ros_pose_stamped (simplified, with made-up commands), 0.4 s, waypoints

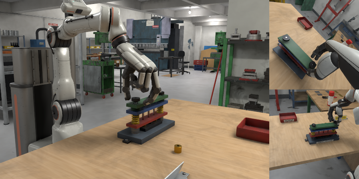R 502 -76 1016, -12 -1 -99, 98 14 -12, 53, tips 23 27 177, 34 101 178, 9 102 178, -14 57 94, -30 55 85. Base. Camera 905 -801 1202, -49 85 -19, 86 50 1
pose: {position: {x: 0.5016, y: -0.0762, z: 1.0160}, orientation: {x: -0.653, y: -0.755, z: 0.042, w: 0.040}}
gripper: {position: 0.0531}
thumb: {thumb_x: 0.0227, thumb_y: 0.0269, thumb_z: 0.1771}
index: {index_x: 0.0340, index_y: 0.1010, index_z: 0.1784}
middle: {middle_x: 0.0088, middle_y: 0.1017, middle_z: 0.1782}
ring: {ring_x: -0.0138, ring_y: 0.0574, ring_z: 0.0940}
little: {little_x: -0.0304, little_y: 0.0551, little_z: 0.0846}
base: {forward: 0.0000, left: 0.0000, turn_left: 0.000}

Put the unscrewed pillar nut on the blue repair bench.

pose: {position: {x: 0.4941, y: -0.0777, z: 1.0193}, orientation: {x: -0.655, y: -0.756, z: -0.011, w: -0.012}}
gripper: {position: 0.0494}
thumb: {thumb_x: 0.0206, thumb_y: 0.0304, thumb_z: 0.1771}
index: {index_x: 0.0340, index_y: 0.1012, index_z: 0.1784}
middle: {middle_x: 0.0088, middle_y: 0.1011, middle_z: 0.1782}
ring: {ring_x: -0.0139, ring_y: 0.0575, ring_z: 0.0932}
little: {little_x: -0.0298, little_y: 0.0553, little_z: 0.0839}
base: {forward: 0.0000, left: 0.0002, turn_left: 0.000}
